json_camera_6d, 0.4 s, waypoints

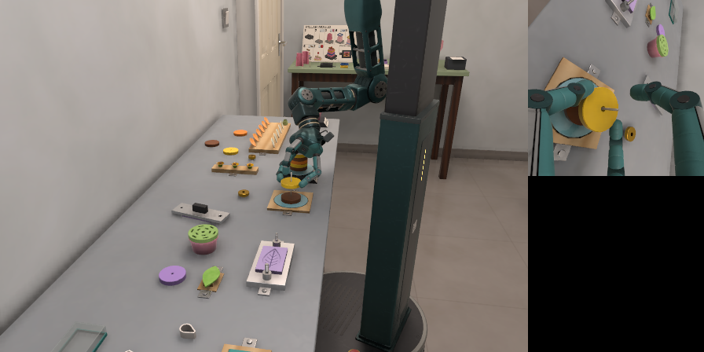R 70 1 1186, -45 82 -37, -89 -46 7, 54, tips 0 -39 152, 24 14 150, -34 20 152. Base. Camera 560, -1 -92 -40
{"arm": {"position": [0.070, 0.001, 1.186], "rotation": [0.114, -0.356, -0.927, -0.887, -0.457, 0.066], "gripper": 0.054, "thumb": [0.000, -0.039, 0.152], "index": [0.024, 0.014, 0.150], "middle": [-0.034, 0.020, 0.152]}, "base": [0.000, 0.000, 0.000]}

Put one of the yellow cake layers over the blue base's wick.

{"arm": {"position": [0.070, 0.031, 1.198], "rotation": [0.110, -0.357, -0.928, -0.886, -0.459, 0.071], "gripper": 0.040, "thumb": [0.000, -0.032, 0.150], "index": [0.024, 0.014, 0.150], "middle": [-0.024, 0.014, 0.149]}, "base": [0.000, 0.000, 0.000]}
